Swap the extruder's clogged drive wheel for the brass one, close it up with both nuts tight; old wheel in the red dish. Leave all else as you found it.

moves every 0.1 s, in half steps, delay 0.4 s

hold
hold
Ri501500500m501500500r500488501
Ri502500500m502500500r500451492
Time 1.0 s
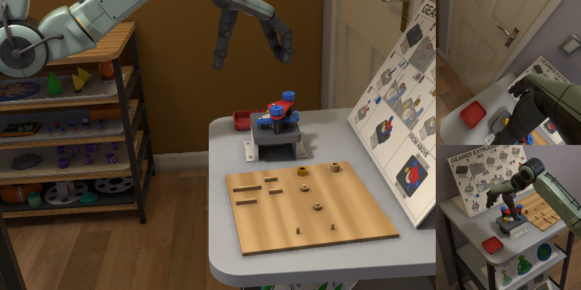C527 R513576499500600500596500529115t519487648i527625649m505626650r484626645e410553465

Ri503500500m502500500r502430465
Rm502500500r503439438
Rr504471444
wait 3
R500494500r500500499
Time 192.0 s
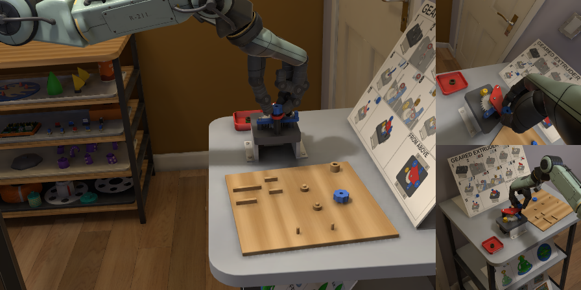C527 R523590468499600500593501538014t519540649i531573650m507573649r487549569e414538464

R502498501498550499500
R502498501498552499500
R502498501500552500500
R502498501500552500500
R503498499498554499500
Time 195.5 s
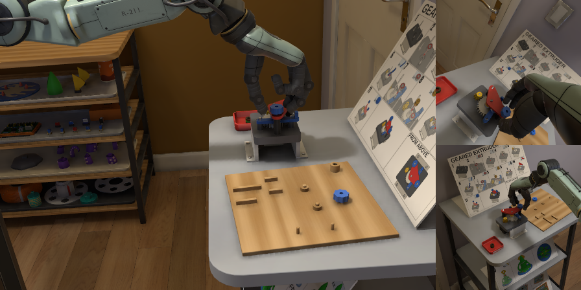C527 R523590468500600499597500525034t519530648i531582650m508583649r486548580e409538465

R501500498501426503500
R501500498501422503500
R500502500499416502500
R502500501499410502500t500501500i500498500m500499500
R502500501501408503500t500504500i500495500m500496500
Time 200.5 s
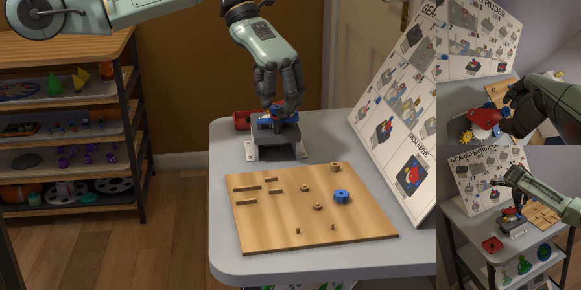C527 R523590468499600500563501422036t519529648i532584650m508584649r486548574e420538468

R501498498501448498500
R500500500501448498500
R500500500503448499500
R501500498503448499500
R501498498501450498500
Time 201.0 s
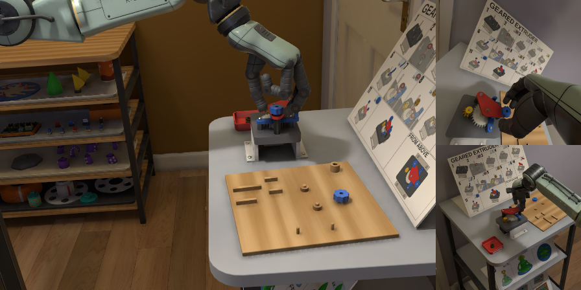C527 R523590468499600499595501469034t519529648i531583650m508583649r486548579e409538464

R500498500500450500500
R500500500500446500500
R501502498500444500500
R501500498502442501500
R500500500502438501500
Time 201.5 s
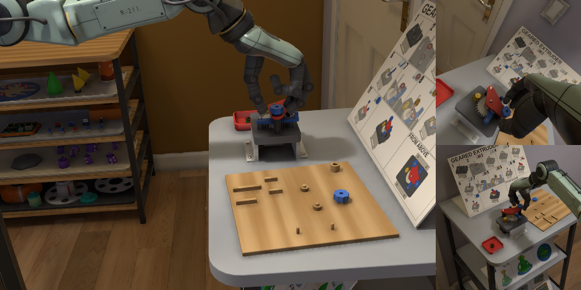C527 R523590468500600500598500518034t519529648i531583650m508583649r486548579e408538465

R500500500500432500500
R501500498499426502500
R501500498501420503500
R502500501501412503500
R503500499499410502500t500502500i499498500m500498500
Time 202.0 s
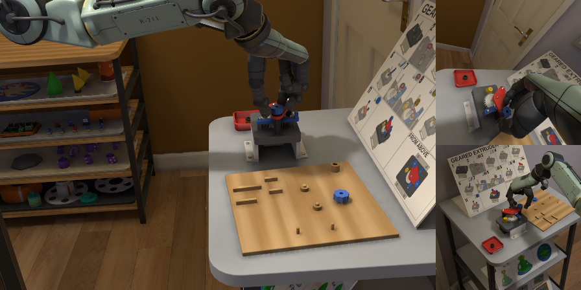C527 R523590468501600500573499569034t519529648i531583650m508583649r486548579e419538462

R501500498499408502500t500504500i499496500m500496500
R499498502498420504500i500496500
R499498502498456504500t500504500i500496500m500496500
Rt500503500i500496500m500496500
R498500499499498502500t500503500i500496500m500496500
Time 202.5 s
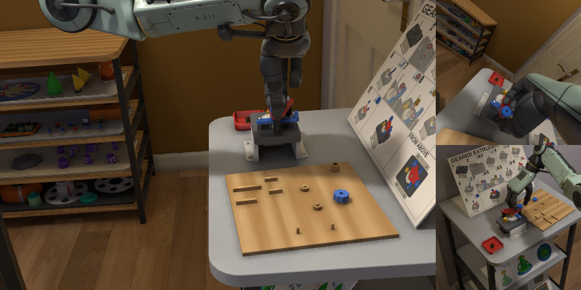C527 R524590467501600500500500600032t519530648i531582650m508582649r486548579e442533457

Rt500503500i500496500m500496500
Rt500503500i500496500m500496500
R500500500500512500500t500499500i500495500m500501500
R500500500500548500500t501508498i499496499m500496499
R498502499500580500500t502522493i498491497m500490496r500501497
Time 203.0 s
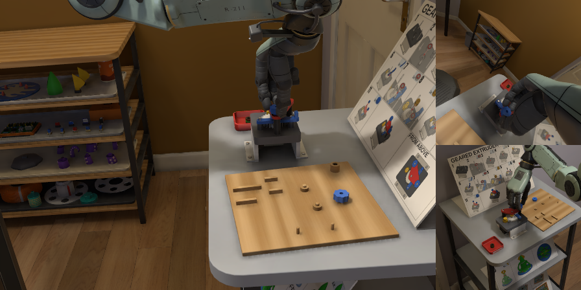C527 R524590468500600500471500596022t519535648i531576650m508576649r486548579e453528456

R498500499500592500500t504534487i497486494m499485493r500500496
R498500499500592500500t505535485i497483493m499485492
R499500502499586497500t505535486i497482493m499483492r500500497
R499500502499580497500i497481493r500500497
R499498502499576497500r500500497
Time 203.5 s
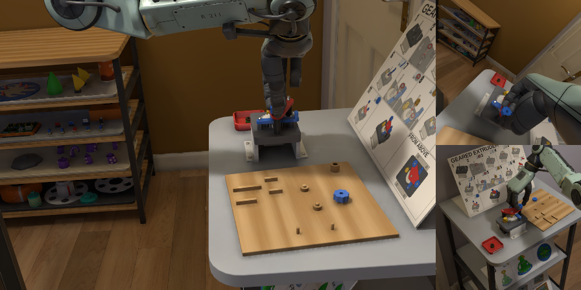C527 R524590468499600500513500599016t519538648i531573650m508573649r486549578e444532456

R499498502498568499500r500501497
R499500502500560500500r500501497
R500500500499556497500
R500498500499556497500r500501497
R499498502498554499500
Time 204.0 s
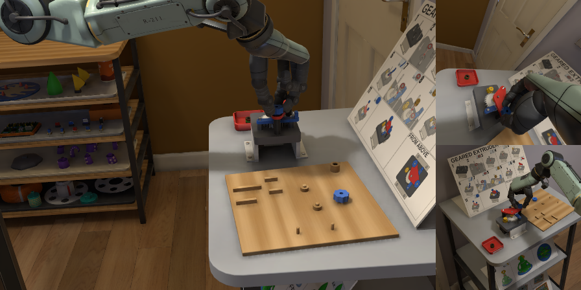C527 R523590468499600500579501561015t518539648i531573650m508573649r487548573e421538462

R502500501498552499500
R502500501498550499500t506534486r500502499
R500498500500550500500
R500500500500552500500
R502500501498552499500
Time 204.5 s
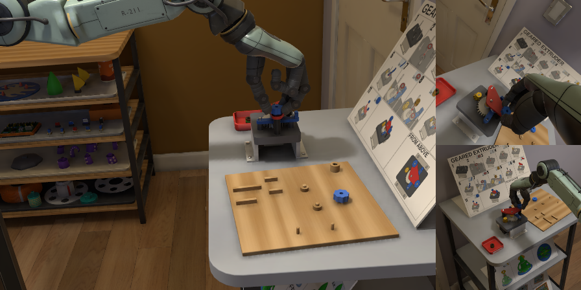C527 R523590468499600500599501511015t518539648i531573650m508573649r486550568e409538465

R500498500498552499500
R500498500500554500500
R502500501500558500500
R502500501499562502500
R502498501501566503500
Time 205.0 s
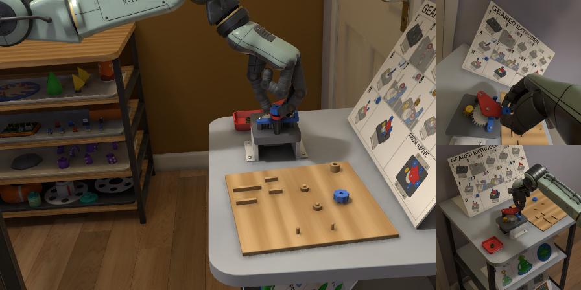C527 R523590468500600500594500467015t519539648i531573650m508572649r486552568e408538464

R502500501501572503500
R502500501499580502500
R500498500499582502500t504528489i497485494m500488494
R501498498499572502500t501511497i499494498m500495498
R501498498501556503500t500499500i500501500m499500500
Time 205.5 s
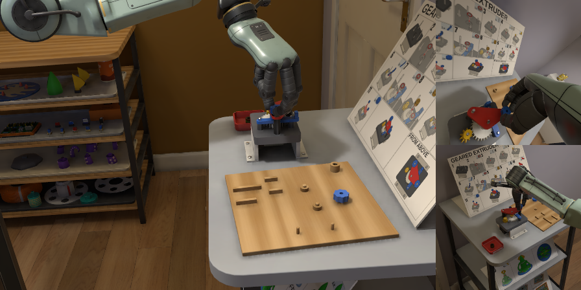C527 R523590468500600500555500417015t519539648i531573650m508572649r486552568e418538467

R500500500501532503500m500501500
R500500500501506503500i500501500
R498500499502466501500t501500500i500501500m500501500
R498502499502432501500t501498500i500503500m500502500
R498500499500418500500t500494500i500507500m500507500r500499503
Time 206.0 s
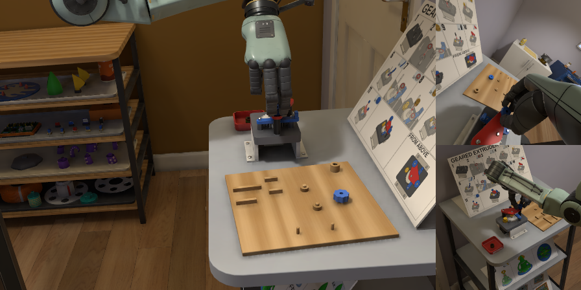C527 R524590468501600500494500400018t519537648i531574650m507574650r486552568e438534473

R498500499500418500500t500492500i500508500m500509500r500498506
R498500499501422498500t500495500i500505500m500506500r500499506
R500502500501430498500r500499506
R500502500501436498500t500501500m501500500r500499506
R499500502501438498500r500498505
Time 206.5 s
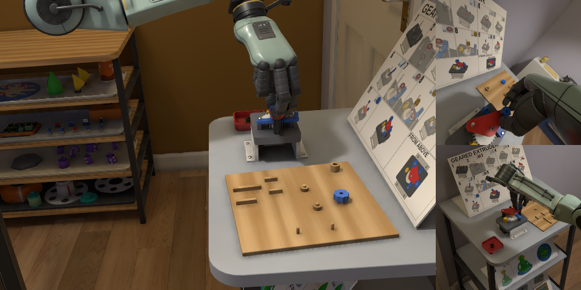C527 R524590468499600500542500409027t519533648i531579650m508579650r486551569e427536470

R497500501501442498500
R498500499501446498500
R501500498501448498500r500500501
R500500500503448499500
R500500500503448499500
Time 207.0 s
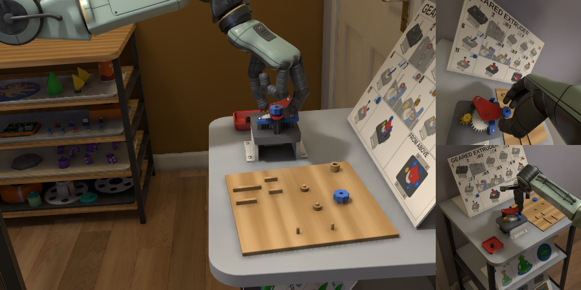C527 R524590468499600500585501448034t520530649i531583650m508583650r487549578e412538465

R501500498501450498500
R501500498500452500500
R500500500500450500500
R500500500502446501500
R500500500502444501500
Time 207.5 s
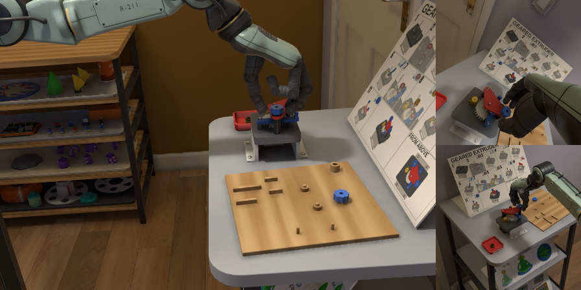C527 R523590468500600500600500496034t520530649i531583650m509583650r486549580e407538465

R501500498500442500500
R499500497500438500500
R500500500501432503500
R500500500501428503500
R501500498499420502500
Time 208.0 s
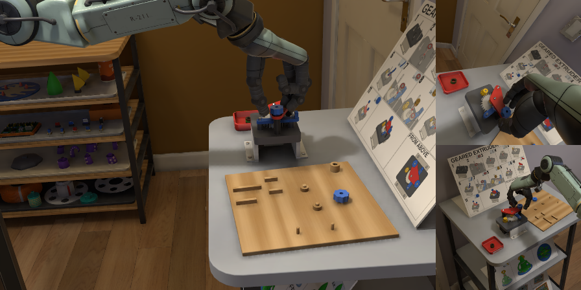C527 R523590468500600500586500551034t520530649i531583650m509583650r486549580e414538464

R503500499499412502500
R502500501501410503500t500503500i500496500m500497500
R500500500501410503500t500504500i500495500m500495500
R500498500499422502500t500504500i500495500
R500498500498458504500t500504500i500494500m500495500
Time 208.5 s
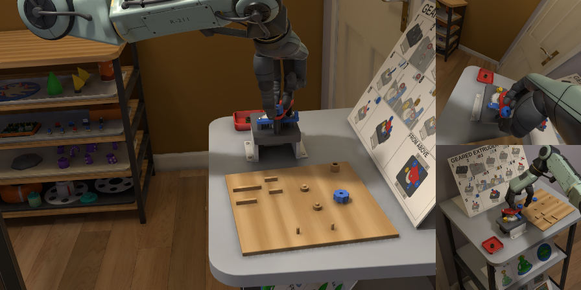C527 R524590467501600499532500595034t520530649i531583650m509583650r486549580e432535459

Rt500504500i500494500m500495500
Ri500494500m500495500
Rt500501500i500499500m500495500
R500500500500516500500t500504499i499497499m500498499
R500500500500552500500t502518494i498491496m499492496r500500497
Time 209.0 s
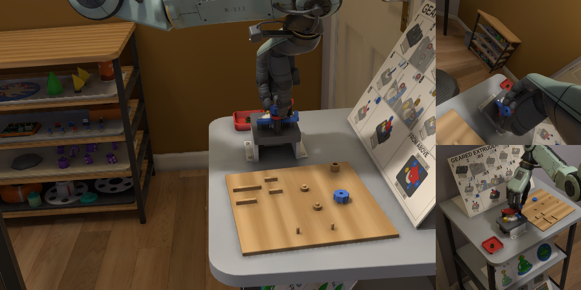C527 R524590468500600500471500596022t520535649i531576650m509577650r486549580e453528456

R498500499500582500500t504531488i497484494m499487493r500500496
R498500499500590500500t504536485i497481493m499484492
R498500499501590498500r500500497
R499498502499584497500m499484492r500500497
R499498502498578499500r500500497
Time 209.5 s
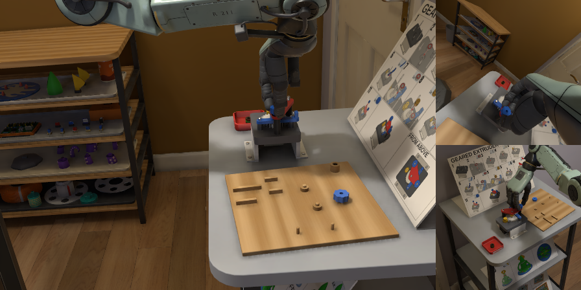C527 R524590468499600500490500599017t519537648i531573650m508574650r486549579e448530456

R499498502498574499500t506534486r500501497
R500498500499568497500r500501497
R500498500499560497500
R500498500498556499500r500501497
R500498500498554499500
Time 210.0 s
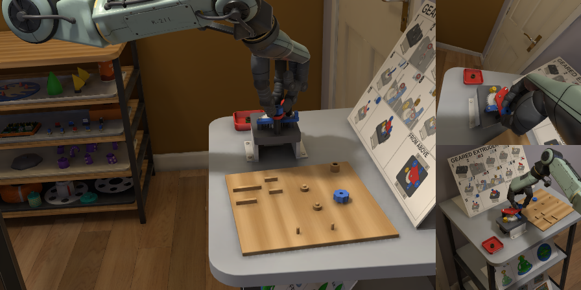C527 R523590468499600500571501570015t518539648i532571650m509573649r486549573e424537461

R500498500498552499500
R500498500498552499500r500501498
R500498500500550500500
R500498500500550500500
R500498500498552499500
